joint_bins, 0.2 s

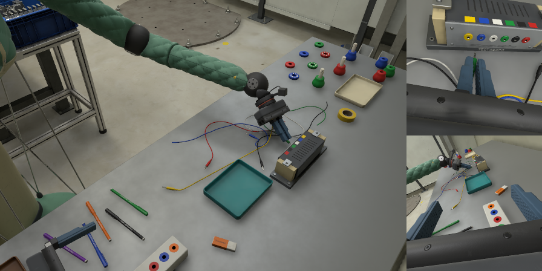R joints -17 30 21 119 -78 54 -55, 599 -410 184, 68 72 -13, 71 -69 -13, 110. L joints 41 24 -43 66 -102 39 -44, 1011 128 27, 55 -64 -53, -76 -65 0, 6. Torso joints 819. Camera 820 -672 774, -8 72 -69, 99 12 1

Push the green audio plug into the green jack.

128 128 128 128 128 128 128 255 127 133 131 143 119 131 144 0 128
